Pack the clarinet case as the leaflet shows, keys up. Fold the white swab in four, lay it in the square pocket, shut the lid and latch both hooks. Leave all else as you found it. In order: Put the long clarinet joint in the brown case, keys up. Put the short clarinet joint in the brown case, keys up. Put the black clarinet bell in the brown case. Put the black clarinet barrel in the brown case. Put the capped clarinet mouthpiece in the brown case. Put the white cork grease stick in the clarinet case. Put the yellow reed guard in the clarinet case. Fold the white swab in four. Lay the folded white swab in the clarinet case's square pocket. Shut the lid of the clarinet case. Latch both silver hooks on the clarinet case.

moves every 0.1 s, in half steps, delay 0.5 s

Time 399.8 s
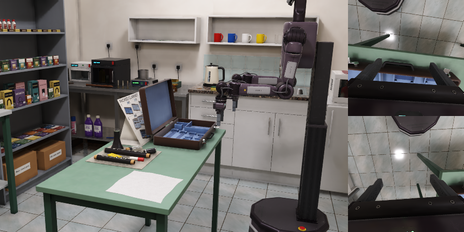C513 R612630869500600500471500404110e702577866 L571630769500600500471500404110e661577759

R503498500 L503498500
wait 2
Le490498507
hold
Le487498507
hold
Le481498506
hold
Le476496506
Le471494504
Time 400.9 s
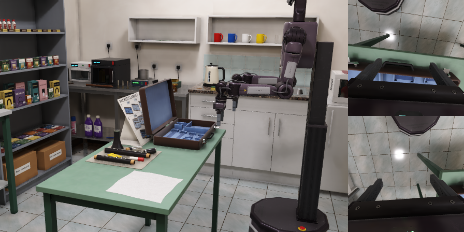C513 R612630869500600500471500404110e702577866 L571630769500600500471500404110e660576760

Le473494503
Le473494503
hold
hold
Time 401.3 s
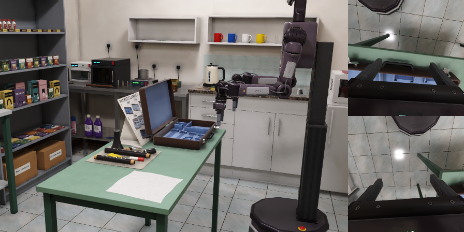C513 R612630869500600500471500404110e702577866 L571630769500600500471500404110e658576761

Re493500490
hold
R503500500e489500488
Re486500488
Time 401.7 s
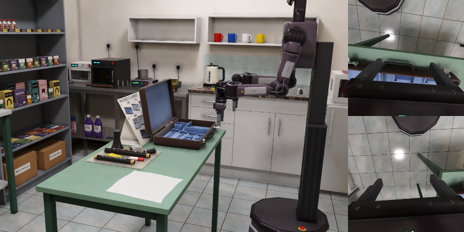C513 R612630869500600500471500404110e702577866 L571630769500600500471500404110e653575762

hold
Re483500491
Re478498488
R500498500500500503500
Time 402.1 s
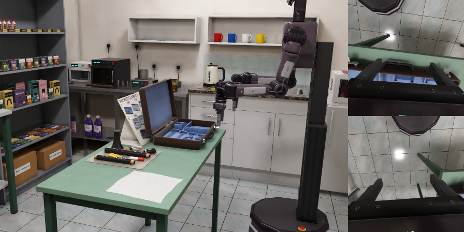C513 R612630869500600500471500404110e702577865 L571630769500600500471500404110e653575763

R494498500502500511500e501500516 L497498500501500510500
R487498498503500521500 L492498497503500521500
R480496496504498531500 L492496494506502527500
R476494492506496536500 L490494495506504530500e533496402
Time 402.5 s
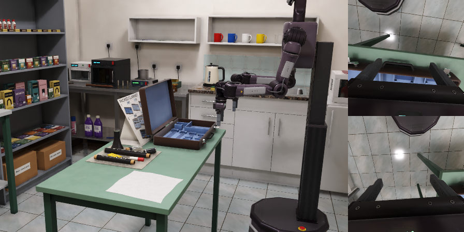C513 R612630869500600500471500404110e699577862 L571630769500600500471500404110e653575763

R475494490506492536500 L489494497506508530500e530488391
R472492490507488534500 L489494497506512530500
R472492490510482532500 L487494495502516528500
R472490490512478527500 L487492495498520524500
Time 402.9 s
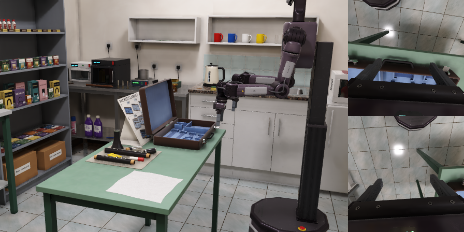C513 R610630869492600502471499404110e701577866 L569630769493600501471499404110e655576757

R476490492513474518500 L490492495495524518500
R478488491515470511500 L493492495492528512500
R481488491518468505500 L495490494490530509500
R483490491518468499500 L496490493488528505500
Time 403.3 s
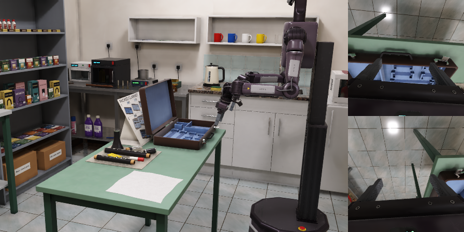C513 R604628867466594506477498403110e707573889 L567629768471595506466496406110e662573736

R485488492517468498500 L497492494486528502500
R485488492517466498500 L495490494486530502500
R485486492517468498500 L495488494486530502500
R486486491517468498500 L496490496487530501500e471480478
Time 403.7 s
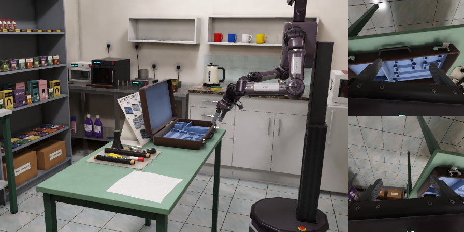C513 R598627865452587507496506400110e703566904 L564628767459591509451487414110e664568723

R486484491519468497500 L497488494487530501500e470478476
R483482491519468497500 L497486494486528502500
R483478491517468498500 L497484494486528502500
R486478494516468496500 L496482496487530501500
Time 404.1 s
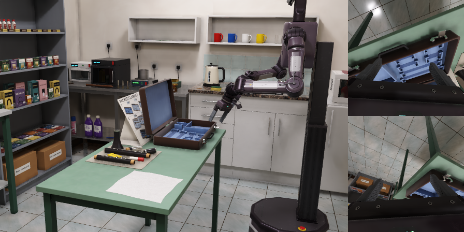C513 R594624863451587507521519404110e697565906 L563626766459590510433477429110e660565718

R488478492516468496500 L497482497487530501500
R486476491517468498500 L499482496487530501500
R485474492519468497500 L499482496487530501500
R485474492519468497500 L496480496487528501500
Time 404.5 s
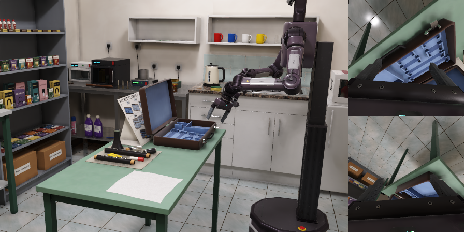C513 R590621861451587507544531416110e690564906 L562624764459591509420470448110e655561714

R485472492517468498500 L497480494487528501500
R485470492516470496500 L497478494486530499500
R485468492516470496500 L499476496487530498500
R486468494516468496500 L496474496489530500500
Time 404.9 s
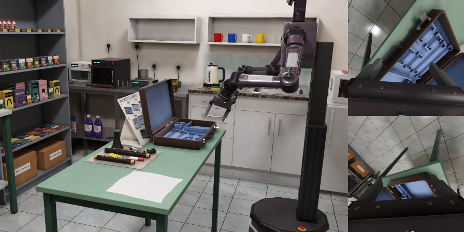C513 R586616859452587506564540434110e684563905 L561620763461592509411465471110e651557711

R486466494516468496500e458486490 L496474496489530500500
R486462491516468496500 L499472496487530501500
R485460492519468497500 L499470496487530501500
R485458492517468498500e451474491 L497470497487528498500e469478499
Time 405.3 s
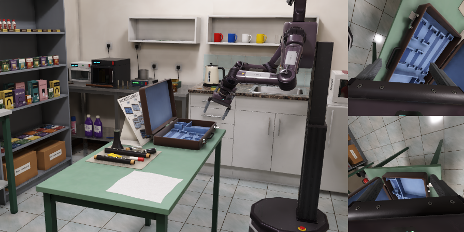C513 R582610857453588506578545457110e677562903 L559616762463592509407463496110e646554709

R488456492516466496500e449464498 L497470494487528498500e465468494
R488456492516466496500e440442512 L499468496487530498500e466464490
R486454491516468496500e432412530 L499466496490530498500e468464492
R485454495516468496500e435398533 L499466496490530498500e471464494
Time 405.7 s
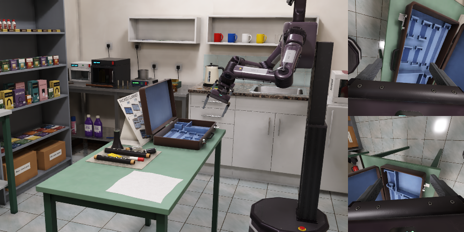C513 R579603855454588506587547484110e669559900 L558611761465593508409464521110e642550708

R487452495516468496500e445402523 L499466496487530498500e473472500
R489450494514468495500e454410509 L499464496487530498500e474474502
R486446494514468495500e460416501 L499462496490530498500e473470500
R485444492516468496500e466420496 L497460494490532498500e473462497
